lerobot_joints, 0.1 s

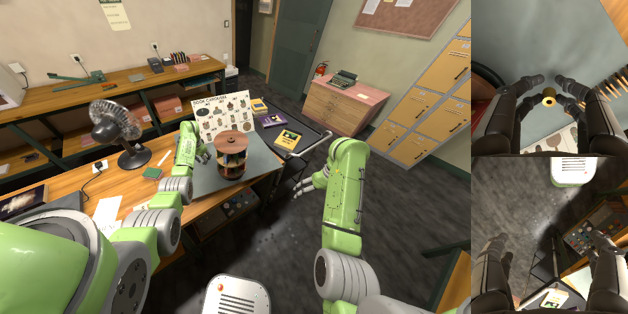R joints 7 -25 96 46 109 160 12, 469 -247 217, 0 0 -100, 0 100 0, 126, tips 18 -74 147, 18 74 147, -18 74 147, -18 -74 147. L joints 12 41 9 50 148 112 24, 677 308 91, 15 -5 -99, 31 95 0, 16, tips 18 16 147, 18 -16 146, -18 -18 147, -18 18 147. Torso joints 847. Base. Head 10 48. Camera 113 14 792, 66 12 -75, 17 -98 0
{"right_j1.pos": 7.4, "right_j2.pos": -24.8, "right_j3.pos": 96.5, "right_j4.pos": 45.5, "right_j5.pos": 109.0, "right_j6.pos": 160.5, "right_j7.pos": 11.6, "right_grip.pos": 100, "right_thumb_x.pos": 18.4, "right_thumb_y.pos": -73.8, "right_thumb_z.pos": 146.7, "right_index_x.pos": 18.4, "right_index_y.pos": 73.7, "right_index_z.pos": 146.7, "right_middle_x.pos": -18.4, "right_middle_y.pos": 73.7, "right_middle_z.pos": 146.7, "right_ring_x.pos": -18.4, "right_ring_y.pos": -73.7, "right_ring_z.pos": 146.7, "left_j1.pos": 12.4, "left_j2.pos": 40.7, "left_j3.pos": 9.4, "left_j4.pos": 49.6, "left_j5.pos": 148.1, "left_j6.pos": 111.9, "left_j7.pos": 23.7, "left_grip.pos": 12, "left_thumb_x.pos": 18.4, "left_thumb_y.pos": 15.6, "left_thumb_z.pos": 146.8, "left_index_x.pos": 18.4, "left_index_y.pos": -15.9, "left_index_z.pos": 146.4, "left_middle_x.pos": -18.4, "left_middle_y.pos": -17.6, "left_middle_z.pos": 147.1, "left_ring_x.pos": -18.4, "left_ring_y.pos": 17.7, "left_ring_z.pos": 147.0, "t1.pos": 847.5, "forward.pos": 0.0, "left.pos": 0.0, "turn_left.pos": 0.0, "pan.pos": 10.0, "tilt.pos": 48.1}

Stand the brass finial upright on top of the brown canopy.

{"right_j1.pos": 7.4, "right_j2.pos": -24.9, "right_j3.pos": 96.6, "right_j4.pos": 45.6, "right_j5.pos": 109.0, "right_j6.pos": 160.5, "right_j7.pos": 11.6, "right_grip.pos": 100, "right_thumb_x.pos": 18.4, "right_thumb_y.pos": -73.8, "right_thumb_z.pos": 146.7, "right_index_x.pos": 18.4, "right_index_y.pos": 73.6, "right_index_z.pos": 146.7, "right_middle_x.pos": -18.4, "right_middle_y.pos": 73.6, "right_middle_z.pos": 146.7, "right_ring_x.pos": -18.4, "right_ring_y.pos": -73.6, "right_ring_z.pos": 146.7, "left_j1.pos": 12.3, "left_j2.pos": 40.2, "left_j3.pos": 10.1, "left_j4.pos": 50.3, "left_j5.pos": 147.4, "left_j6.pos": 112.8, "left_j7.pos": 23.0, "left_grip.pos": 12, "left_thumb_x.pos": 18.4, "left_thumb_y.pos": 14.6, "left_thumb_z.pos": 146.3, "left_index_x.pos": 18.4, "left_index_y.pos": -14.9, "left_index_z.pos": 145.8, "left_middle_x.pos": -18.4, "left_middle_y.pos": -11.7, "left_middle_z.pos": 145.2, "left_ring_x.pos": -18.4, "left_ring_y.pos": 11.8, "left_ring_z.pos": 145.2, "t1.pos": 847.6, "forward.pos": -0.1, "left.pos": -0.1, "turn_left.pos": 0.0, "pan.pos": 10.0, "tilt.pos": 48.1}
